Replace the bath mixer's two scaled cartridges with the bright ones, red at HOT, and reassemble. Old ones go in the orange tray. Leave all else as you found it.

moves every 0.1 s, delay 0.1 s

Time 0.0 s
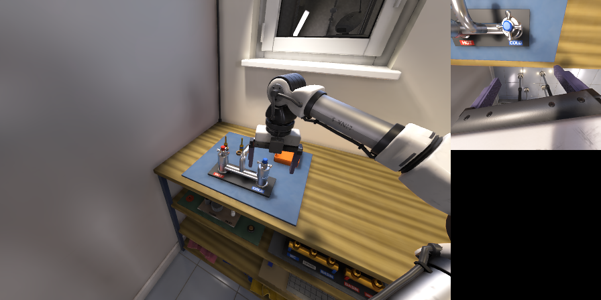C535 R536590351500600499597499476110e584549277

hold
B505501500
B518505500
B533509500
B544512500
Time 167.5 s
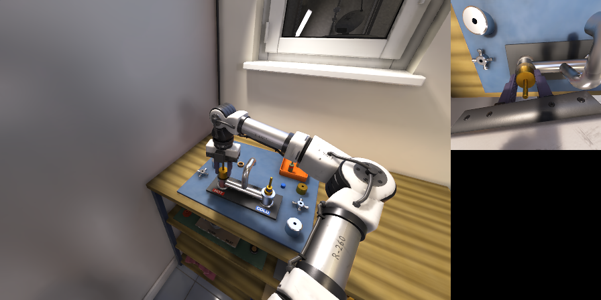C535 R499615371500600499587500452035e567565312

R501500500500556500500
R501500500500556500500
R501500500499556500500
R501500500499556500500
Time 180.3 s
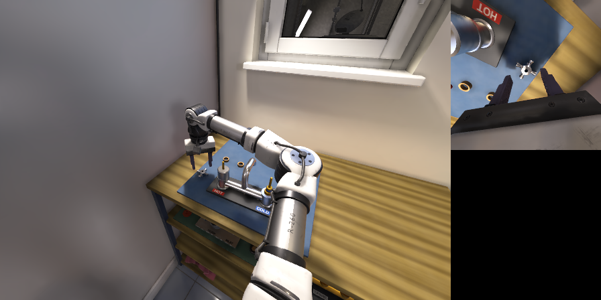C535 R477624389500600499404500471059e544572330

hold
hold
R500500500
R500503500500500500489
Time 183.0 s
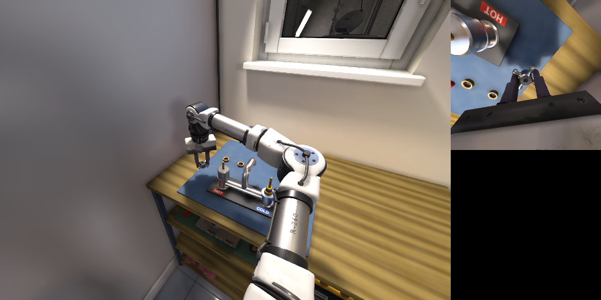C535 R480614387500600499405500470030e547566327

R527460480
R528464478
R530467477e525490479
R528476479e523493480
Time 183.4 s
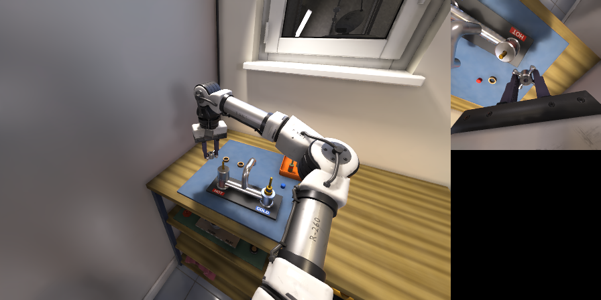C535 R491598378500600500405500470030e557559318

R522490483
R514503489
R507514494
R502515498
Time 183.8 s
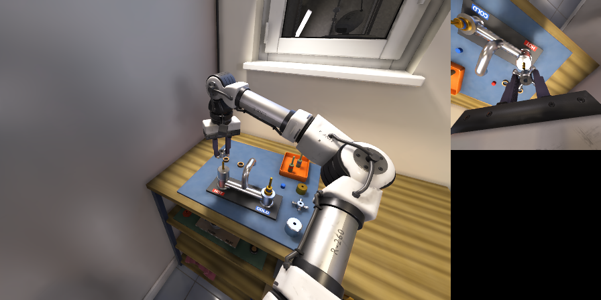C535 R499595372500600499405500470030e563559313

hold
R500501500
hold
hold
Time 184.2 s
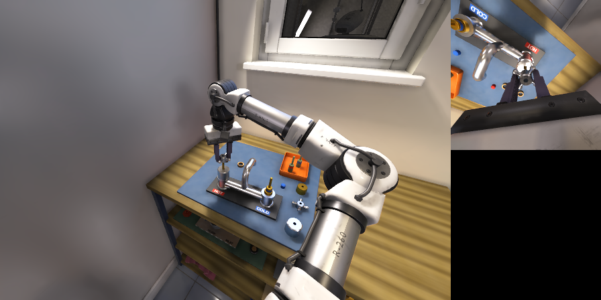C535 R499598372500600499405500470030e564560313

R501502500
R502504500
R502506500
R500508500
R500510500
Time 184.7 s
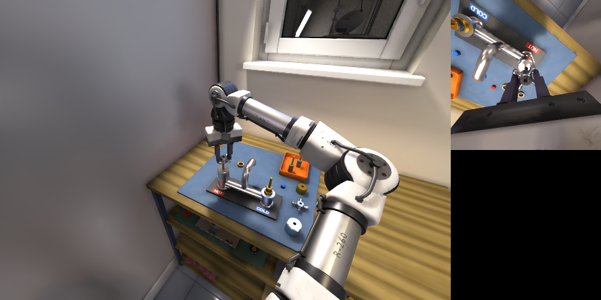C535 R500600372500600499405500470030e565561313

R501514500
R501515500
R501517500
R501518500
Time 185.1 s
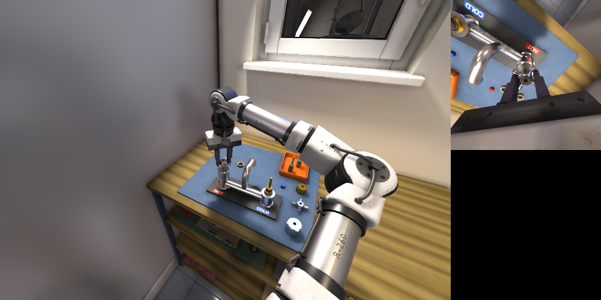C535 R499604372500600499405500470030e565564313

R501518500
R501516500
R501514500
R502513500
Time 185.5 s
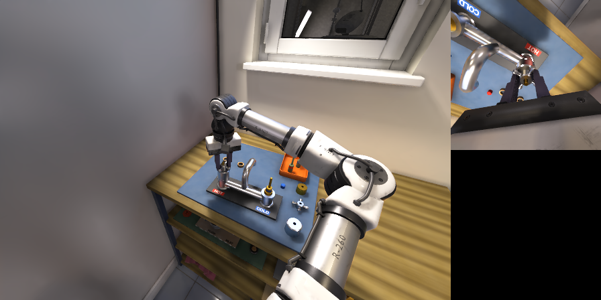C535 R499608372500600500405500470030e566565314

R502511500
R502506500
R501503500
R501502500
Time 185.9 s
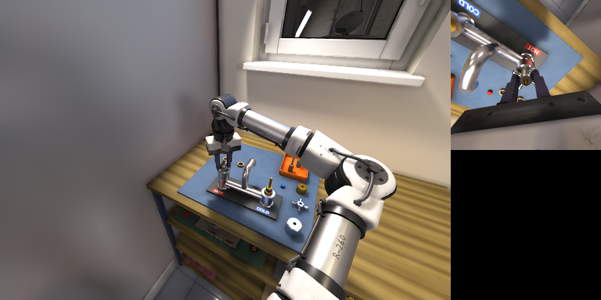C535 R499608372500600500405500470030e566565313

hold
hold
R502501500500500500515
hold
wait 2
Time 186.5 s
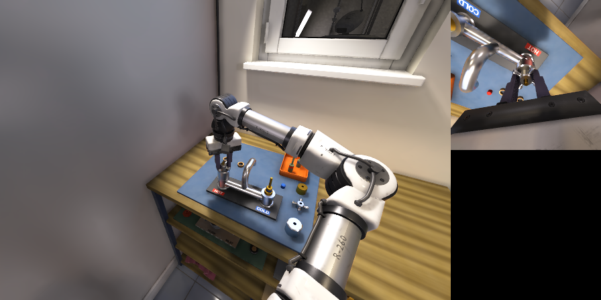C535 R499608372500600500405500470030e566565313

R501501500
hold
R499494500
R500484500
